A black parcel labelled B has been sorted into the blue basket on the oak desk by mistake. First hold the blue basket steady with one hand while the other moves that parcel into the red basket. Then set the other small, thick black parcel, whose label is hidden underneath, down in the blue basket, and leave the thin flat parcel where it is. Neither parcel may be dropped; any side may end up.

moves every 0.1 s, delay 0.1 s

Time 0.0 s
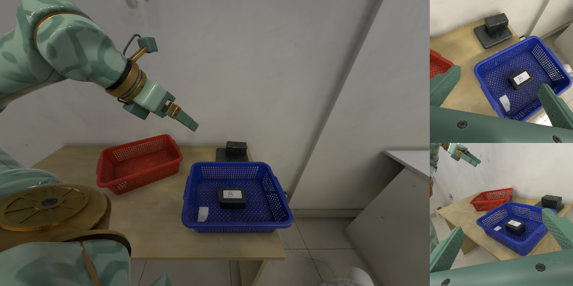C534 R584557274425507566566499575110e594602195 L479538336543573553575504434110e388525300

hold
R500502500e503500496 L500501500e498494491
R500507500e509502490 L500506501e497486477
R501514500e513508486 L501513502499500500500e499490474
R501520500e514514486 L504522504498500501500e504503487
R501525501e513518486 L507530507498500502500e508514502
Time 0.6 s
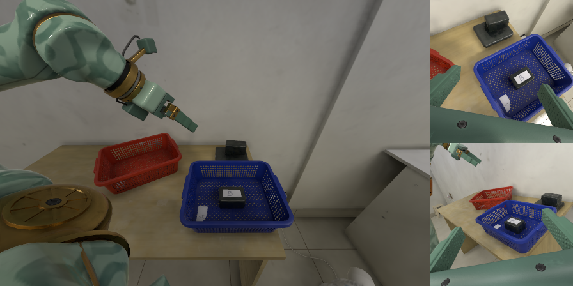C534 R582558273425507566566499575110e597600189 L478539335542574552575504434110e386517291

R501528501e511519487 L508536509498500503500e510519510
R500524500500500501500e510519491 L507533508498500503500e509519511
R500521499e509519494 L507529506498500502500e509519510
R500520499e509519495 L507528506497500502500e509519509
R500522500e509520496 L507529506497500502500e509519509
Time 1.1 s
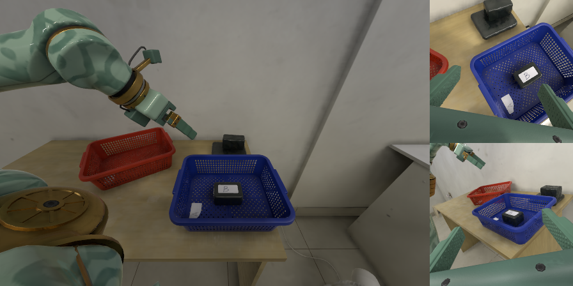C534 R578559269425506566566500575110e598598179 L477544335539578549574504433110e387515291

R500522500e508521496 L506530507498500503500e510519509
R499523500e508521496 L507532507498500503500e510519511
R499521499e508520496 L507531507497500502500e510519511
R500520499e508519497 L506529506497500502500e510519510
R500519499e508519497 L506528506498500502500e510518509
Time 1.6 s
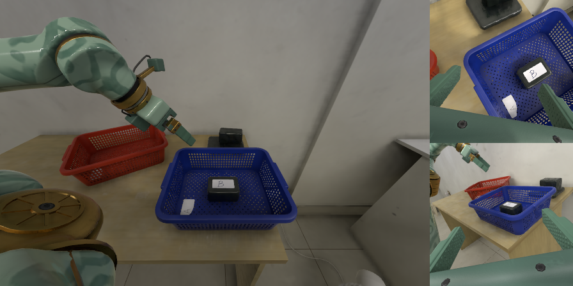C534 R573559264425506566566500575110e597597172 L476548334535582545574504433110e387513291

R499520499e508519496 L507529506498500503500e510518510
R499520499e509518496 L507530506497500503500e511519511
R499518499500500499500e510517496 L506528506497500502500e510520509
R498513499e511515498 L504521505498500502500e508519505
R498507498e509508497 L502512503e505513503
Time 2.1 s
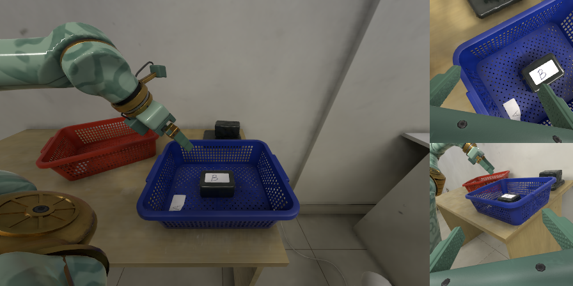C534 R568556258425507566566500575110e597594165 L474550332532585541574505433110e387510291

R499502498501500500500e505501497
Re501498498
R499500500
hold
R500500500
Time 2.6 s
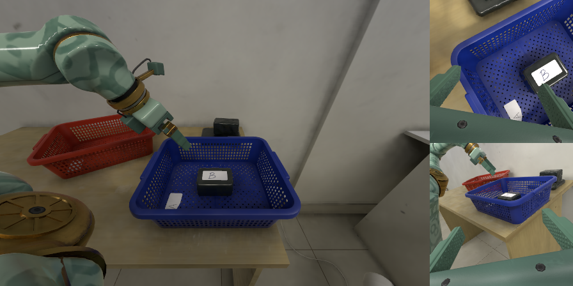C534 R567554257425507566566499575110e598592163 L474550331531586541574505433110e387510290

R498496503498501499495 L503501498500502500500
R495488512494504498500 L510501496499506501500
R492481522490507497494 L517502495498511502500
R490480529487510496500 L521504494498514502500
R489483532486511495495 L522505493498516503500
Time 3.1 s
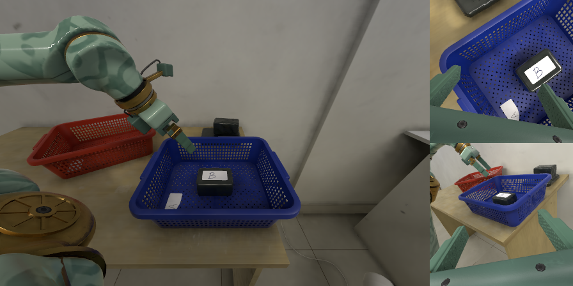C534 R564548265431519570572506569099e605584171 L480551329534587535564505424110e390510297

R488487532485511495500 L521506493498517503500
R489491532485512496494 L520507493497518502497
R489495531485512496500 L518508493497518502500
R489497530485512495495 L517509493498517503500
R489499529485512495500 L516510493498517503500
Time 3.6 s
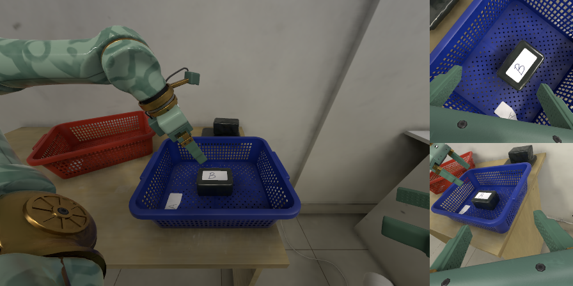C534 R558545282448543574585515551083e612566192 L490555326538590520538504407107e397509308

R489501529484512495495 L515512494497517502500
R489503530484512495500 L514514494497517502500
R489504529485511495494 L513515494498516502500
R489504529485511495500 L512514495498515502500
R488505529485511495495 L510514496498512502497
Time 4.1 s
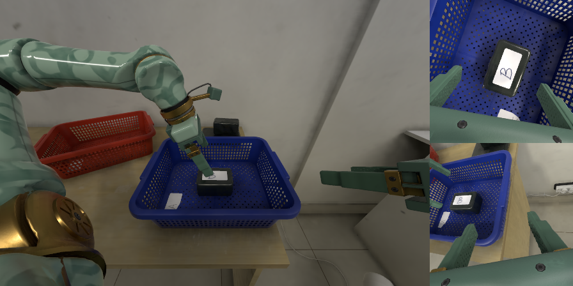C534 R552546297467567567594518528072e609548213 L497562323537593505509501400107e405507315

R487507531485512495500 L507513496499510501500
R487509531485511495494 L505510496499507500500
R487509530486510495500 L502505498499504500500
R488510527488509496495
R490510523491507497500e473489527
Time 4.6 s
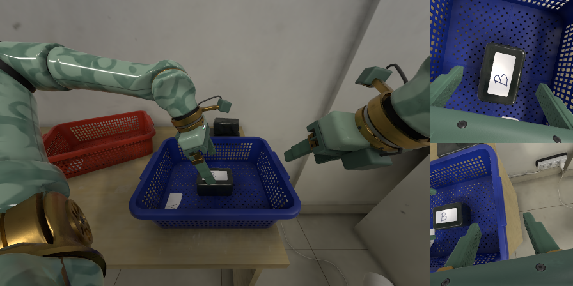C534 R546551313485584551599514506056e595533232 L500566322536593499498500400104e409507317

R492508517494505498500
R495504508497503499500
hold
L500499499
hold
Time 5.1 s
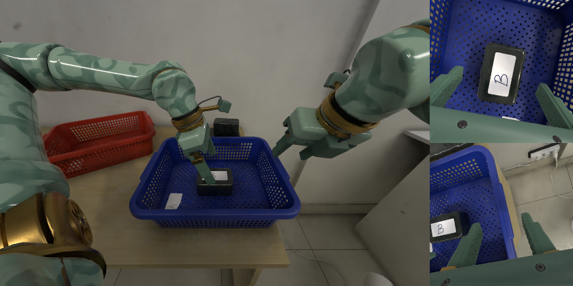C534 R544553317489588547599512501056e590531237 L500566322536593499498500400104e408507317

R500499500
hold
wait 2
R497514502500499500496 L501509498500499500497
R496527504500498500494 L503520496500499500496
R496533506 L505528496500499500500
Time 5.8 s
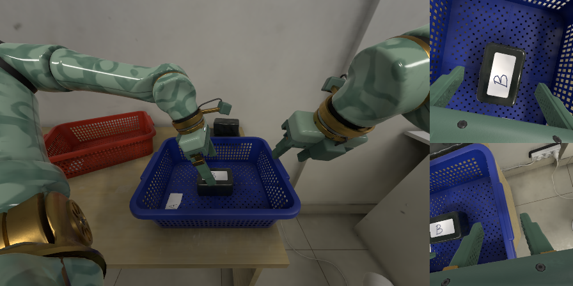C534 R543559318488588547599512502050e590535238 L501570322536593499499500400100e410508319

R497529506 L505528497500499500500
R498523505 L504524498
R499517504500500500468 L504521498
R500509502 L504517499
R499503501 L502512499
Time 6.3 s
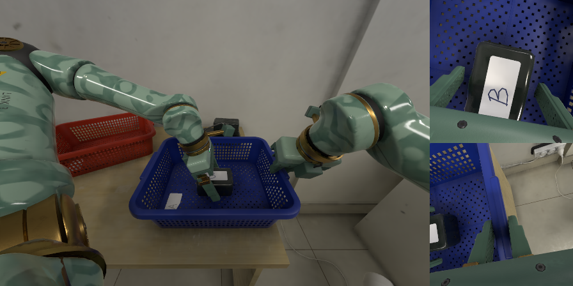C534 R542569321488588547599512503021e589541239 L503583321536593500500500400100e415508323

L501506500
hold
L500500500
R500503500 L500500500500500500466
hold
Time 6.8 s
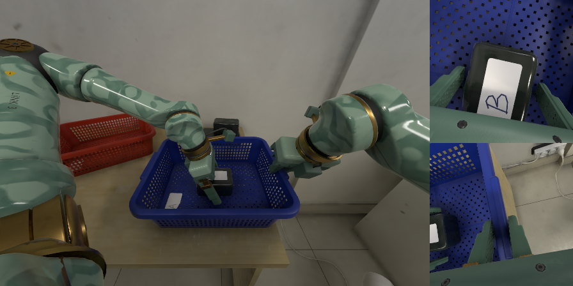C534 R542569321488587547599512503021e589541239 L504584321536593500500500400092e416508324

hold
hold
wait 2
L500485500
L500470501500499500500
L498456502500496500500
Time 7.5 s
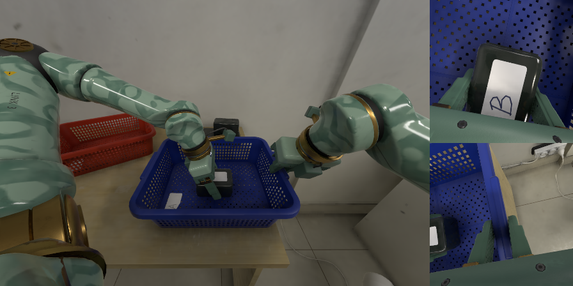C534 R542569321488587547599513503021e589541239 L504581321536593500500500400070e415507322

L495449504501494500500
L488447507500491500500
L480450512500488500500
L468461517500486500500
L458472522500485500500
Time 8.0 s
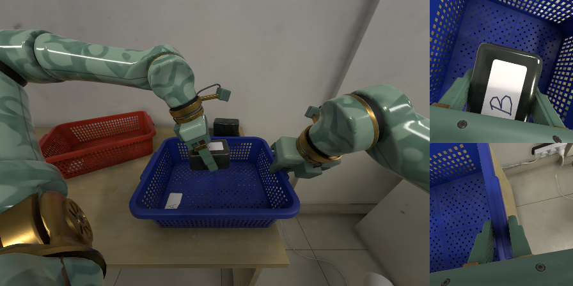C534 R542569321488587547599513503021e589542239 L497556325536593505515500401070e404505312

L451485525500483501500
L448494526500482501500
L447499526500482501500
L445499526500482501500
L445500525501481502500
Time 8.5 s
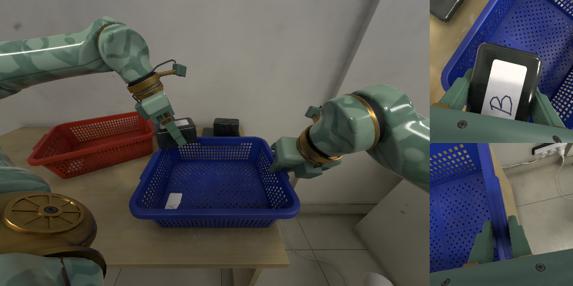C534 R542569321488587547599513503021e590542239 L472550337534593515543499410070e388514297

L446500525501481501500
L446500526500481501500
L445500526500480501500
L445500526500480501500
L445500525501480501500
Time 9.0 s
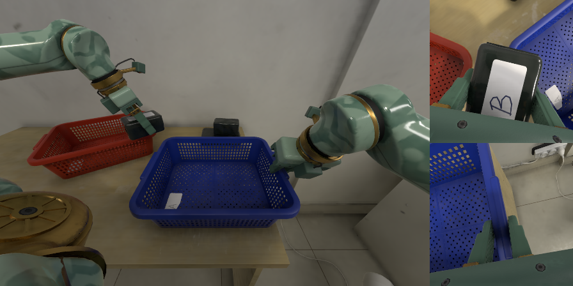C534 R542569321488587547599513503021e590542239 L445550350527593524570499428070e383511282

L445500525501481502500e498498489
L445500525501481502500
L445500525500482501500
L445501525500482501500
L447507524500483501500
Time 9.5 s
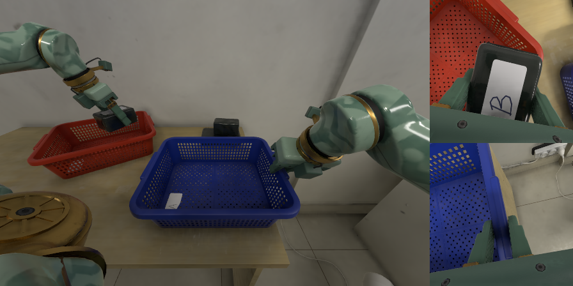C534 R542569321488587547599513503021e590542239 L418550363517593531589499455070e383510278

L449515522501484502500
L455527519501484502500
L464538515500485501500e495517507
L476547510500487501500
L486550505500489501500
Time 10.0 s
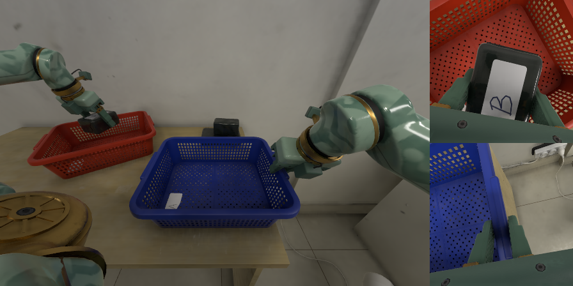C534 R542569321488587547599513503021e590542239 L396563373508593535598499481070e381516282

L494546501
L498539500
L499529499
L500520499
L500510499
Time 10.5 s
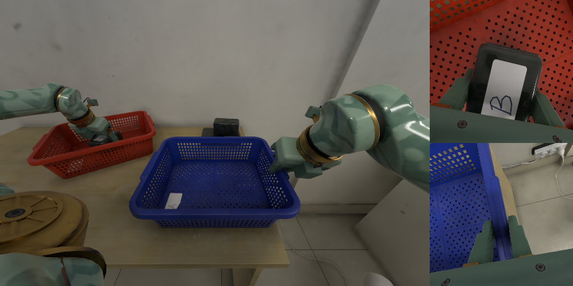C534 R542569321488587547599513503021e590542239 L394584374504593535599500488070e380522283

hold
hold
hold
L500501500500499501522
hold
L500501500500500500500
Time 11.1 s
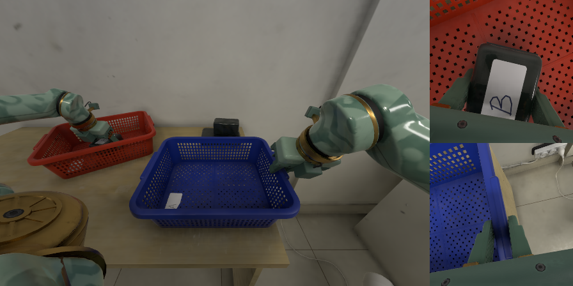C534 R542569321488587547599513503021e589542239 L394585374504593536599500489070e379522283

hold
hold
hold
L500497500
L500482499e500496498
